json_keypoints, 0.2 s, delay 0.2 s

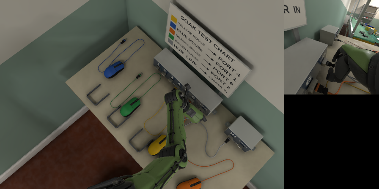R 343 -619 33, 13 -33 -93, -92 -40 1, 13, tips 17 27 106, 17 67 108, 7 44 73, -10 41 65. Base. Camera 65 -237 1376, 33 -11 -94, -34 -94 -1
{"arm": {"points": [327.2, -578.9, 145.0, 358.0, -612.1, 32.7, 327.7, -625.3, 33.1], "thumb": [16.9, 27.2, 106.3], "index": [17.2, 67.0, 107.8], "middle": [6.6, 43.5, 73.1], "ring": [-10.0, 40.6, 64.5]}, "base": [0.0, 0.0, 0.000]}

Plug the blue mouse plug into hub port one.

{"arm": {"points": [326.9, -577.0, 150.5, 357.3, -611.2, 38.4, 327.1, -624.3, 39.0], "thumb": [16.9, 27.4, 106.8], "index": [17.4, 67.7, 107.6], "middle": [6.6, 43.8, 73.5], "ring": [-10.1, 40.6, 64.9]}, "base": [0.1, 0.0, 0.000]}
